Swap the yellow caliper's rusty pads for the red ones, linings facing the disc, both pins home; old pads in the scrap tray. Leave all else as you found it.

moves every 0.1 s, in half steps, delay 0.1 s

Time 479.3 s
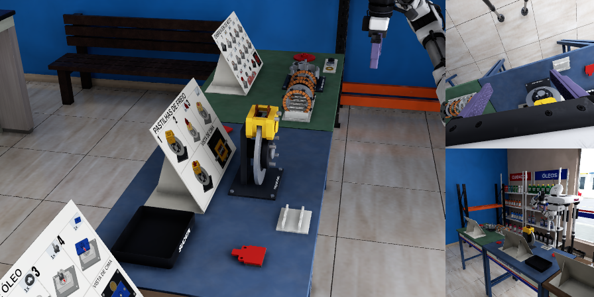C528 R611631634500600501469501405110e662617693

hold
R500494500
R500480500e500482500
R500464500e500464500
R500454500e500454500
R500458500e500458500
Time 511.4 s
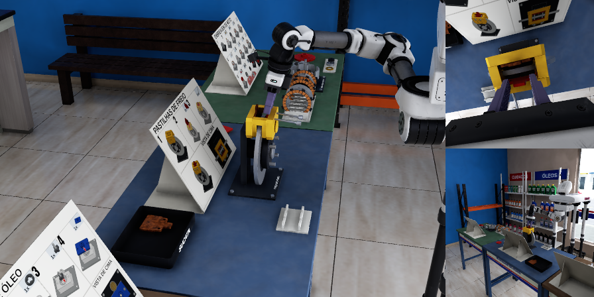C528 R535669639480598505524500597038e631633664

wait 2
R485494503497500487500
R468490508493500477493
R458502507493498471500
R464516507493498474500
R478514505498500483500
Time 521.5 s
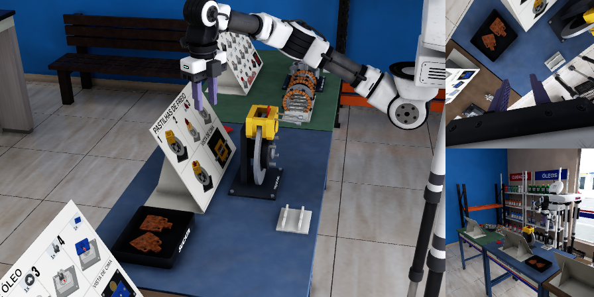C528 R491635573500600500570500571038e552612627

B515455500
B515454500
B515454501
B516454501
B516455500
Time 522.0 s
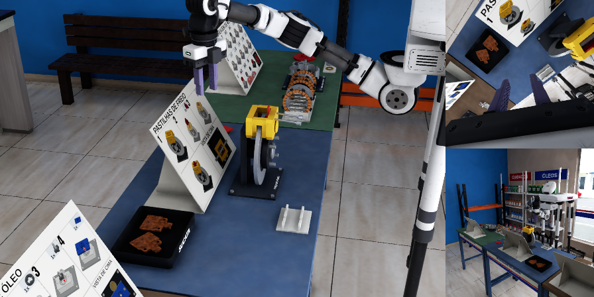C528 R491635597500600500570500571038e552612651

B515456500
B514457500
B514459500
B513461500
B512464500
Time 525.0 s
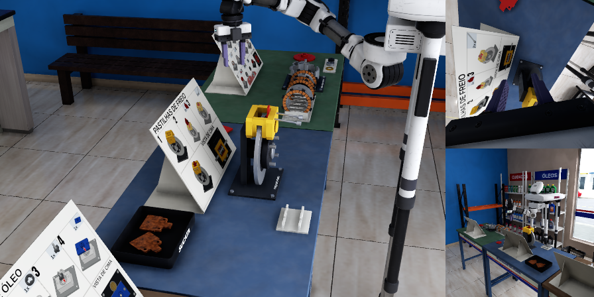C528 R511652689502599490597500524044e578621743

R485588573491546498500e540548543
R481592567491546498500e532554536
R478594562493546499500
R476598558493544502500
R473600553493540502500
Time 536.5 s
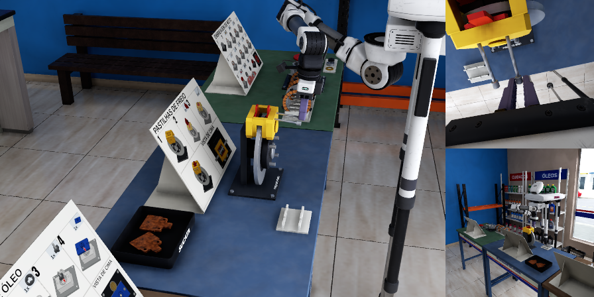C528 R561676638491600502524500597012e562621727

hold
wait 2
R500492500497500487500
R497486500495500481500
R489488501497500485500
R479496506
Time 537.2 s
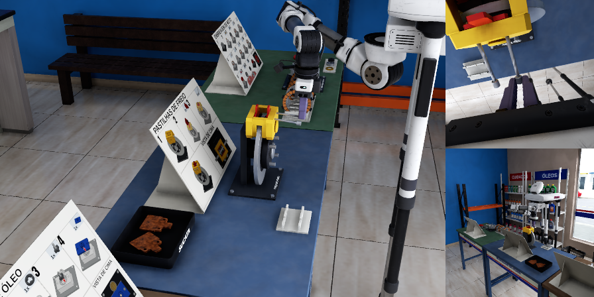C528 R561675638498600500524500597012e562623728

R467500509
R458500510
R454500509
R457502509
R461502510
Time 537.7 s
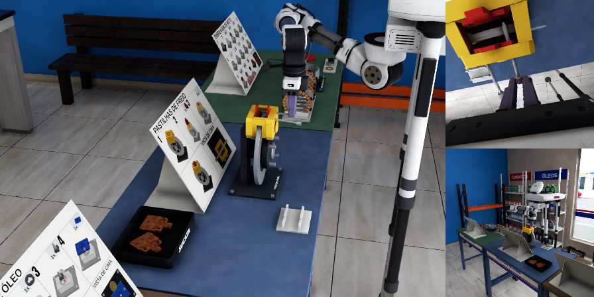C528 R552674640500600500524500597012e562625729

R467502509
R474502507
R483504505500500500516
hold
R497504500
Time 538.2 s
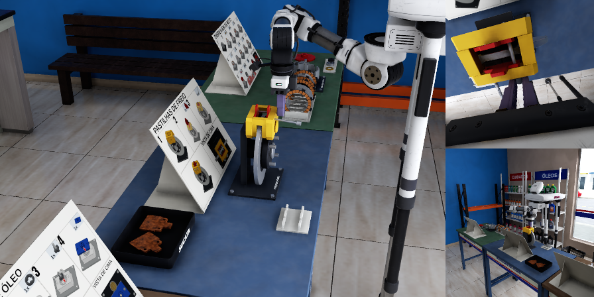C528 R545674642501600500524500597012e562626730

hold
hold
hold
hold
hold
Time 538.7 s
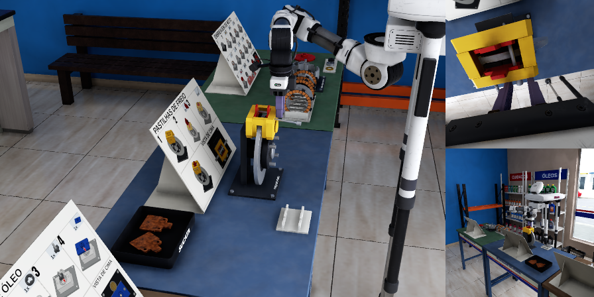C528 R544675642501600500524500597028e562627730

R501478498
R508460493500500503500
R530462470502500507500e492472475
R551480446502500510500
R560504435502500510500e473470442
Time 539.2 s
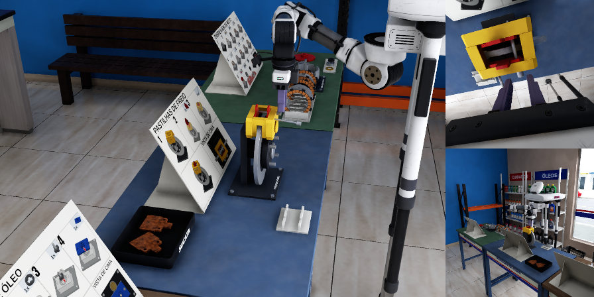C528 R547669639498600500524500597028e562623728

R556522440502500510500e459500439
R537534461502500507500e463522454
R517536483500500503494e479524478
R505528497
R503518500
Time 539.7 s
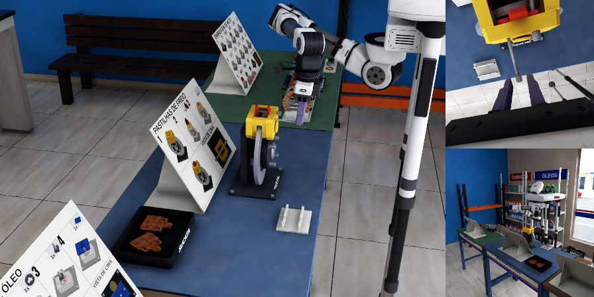C528 R558674627491600503524500597028e554622716

R500510500
hold
hold
R500500500500500500478
hold
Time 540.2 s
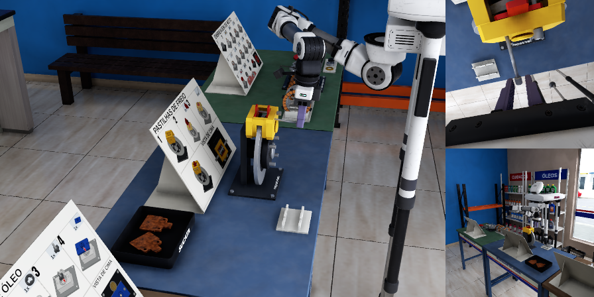C528 R558677627491600502524500597022e554623716

hold
hold
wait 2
R500492500498500490500
R497486500495500481500
R490488502
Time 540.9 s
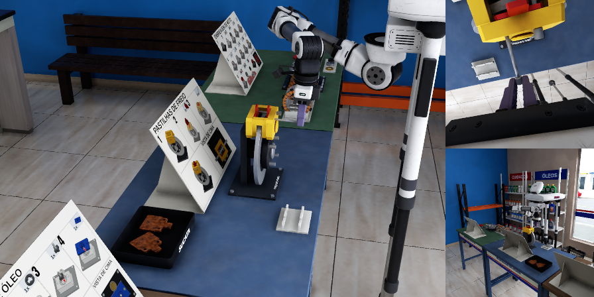C528 R558676627496600501524500597012e554624716

R481494505
R468498508500500500500
R456500510
R453502511
R458502510
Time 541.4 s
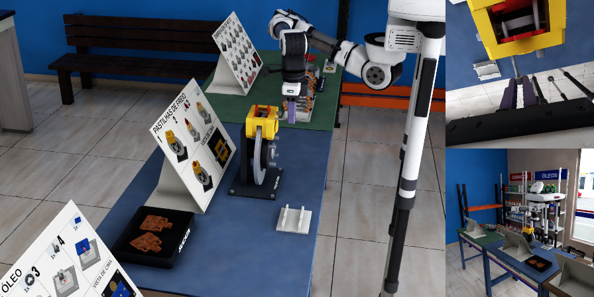C528 R550675629500600500524500597012e554627719

R464500509
R468500508
R475500505
R485500503500500500516
R493500502
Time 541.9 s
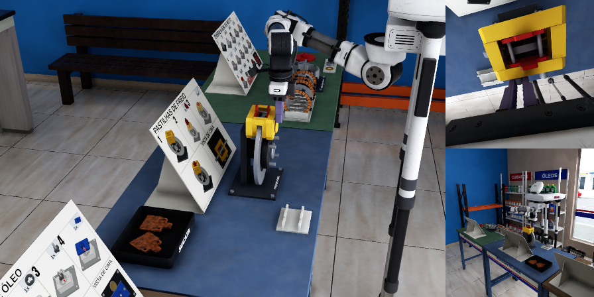C528 R542675631500600500524500597012e554628720

hold
hold
hold
hold
hold
hold
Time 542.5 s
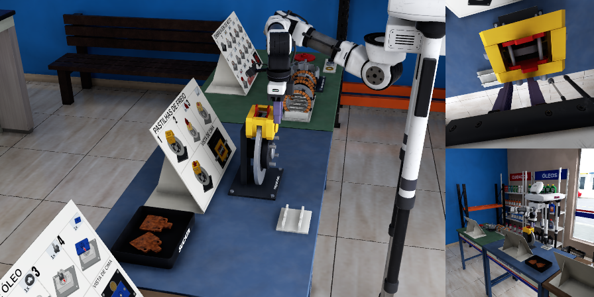C528 R542675631500600500524500597028e554629720

R506478499e500494497
R513452497500500500540e502482494
R529424493500500500540e507462488
R542410490500500500540e511450483
R542414490500500500540e509454482
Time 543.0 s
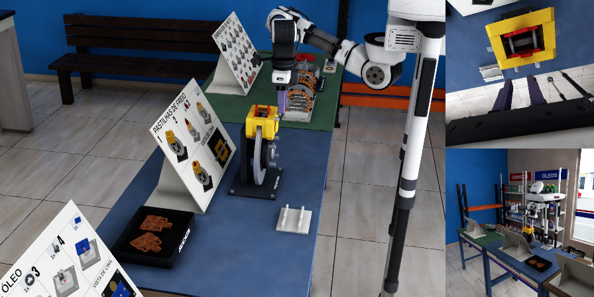C528 R546664630500600500524500597030e555625719

R535432492500500500540
R519462495501500498529
R507486498
hold
hold
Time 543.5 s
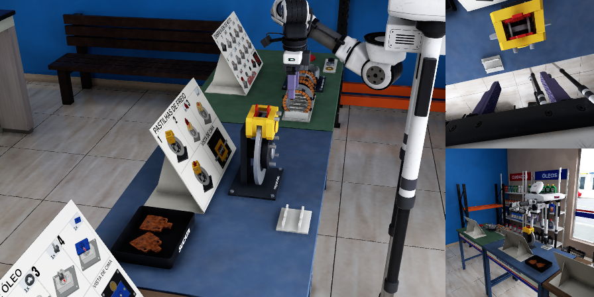C528 R552652629500600500524500597081e557617716

hold
hold
hold
hold
hold
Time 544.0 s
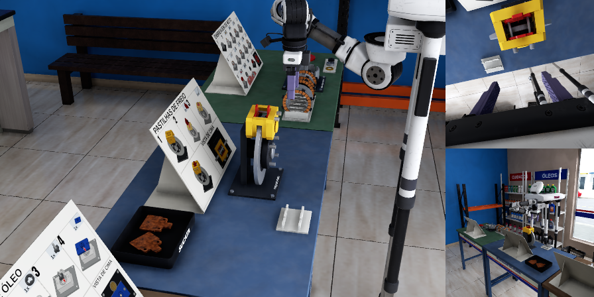C528 R552652629500600500524500597080e557617716

hold
hold
hold
hold
hold
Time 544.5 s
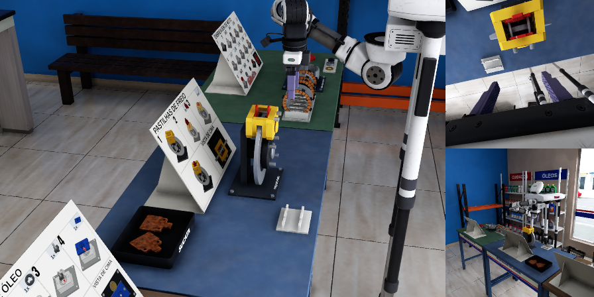C528 R552652629500600500524500597080e557617716

done
